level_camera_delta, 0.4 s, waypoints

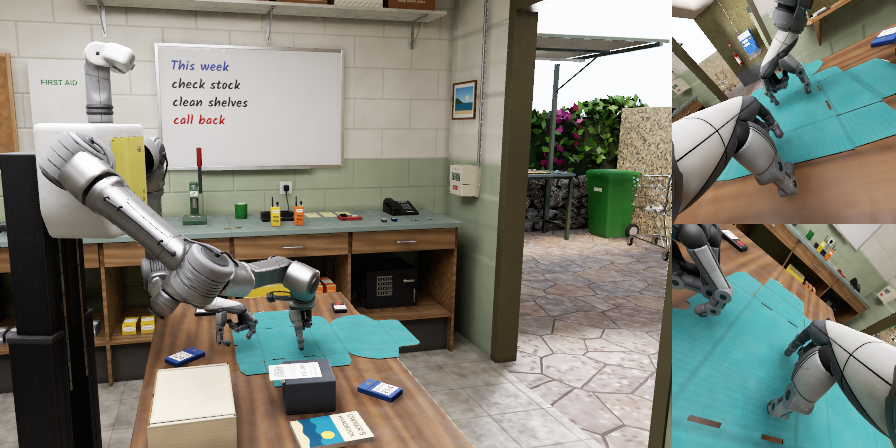R -104 594 1491, 4 100 1, -10 -1 100, 53, tips 11 4 133, 16 99 135, 7 47 80, -11 44 71. L -268 592 1466, 24 97 -5, -87 19 -45, 28, tips 14 -19 122, 17 -79 123, 6 -47 80, -11 -43 72. Base. Camera 619, 0 17 98, 100 0 0

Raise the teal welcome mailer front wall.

R501500502500500500501t500499500i500500500m500500500r500500500 L500499500500500500490t500494500i501504499m500500498r500500498 B500500500
